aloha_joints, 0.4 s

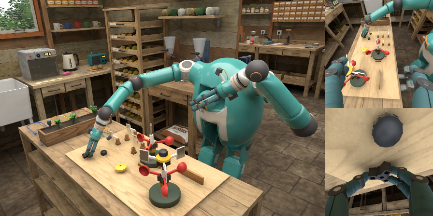R joints 73 57 -74 63 61 -56 -25, 659 -411 34, 43 -24 -87, 51 86 2, 38, tips 0 -27 145, 12 27 146, -12 27 146. L joints 60 60 -4 105 -66 93 -125, 428 170 384, 7 -78 -62, -99 0 -11, 126, tips 0 75 145, 12 -74 147, -12 -74 147. Torso joints 477. Base. Camera 1182 685 715, -66 -66 -36, -70 72 -3
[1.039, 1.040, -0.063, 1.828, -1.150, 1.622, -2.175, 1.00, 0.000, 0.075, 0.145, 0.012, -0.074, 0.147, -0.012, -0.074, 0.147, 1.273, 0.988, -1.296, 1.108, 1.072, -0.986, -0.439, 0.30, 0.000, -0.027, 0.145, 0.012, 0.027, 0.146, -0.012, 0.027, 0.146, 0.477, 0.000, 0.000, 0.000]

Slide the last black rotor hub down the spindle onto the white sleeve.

[1.038, 1.040, -0.063, 1.828, -1.149, 1.622, -2.175, 1.00, 0.000, 0.075, 0.145, 0.012, -0.074, 0.147, -0.012, -0.074, 0.147, 1.326, 1.079, -1.266, 1.280, 1.086, -1.094, -0.413, 0.18, 0.000, -0.013, 0.141, 0.012, 0.014, 0.143, -0.012, 0.016, 0.143, 0.477, 0.000, 0.000, 0.000]
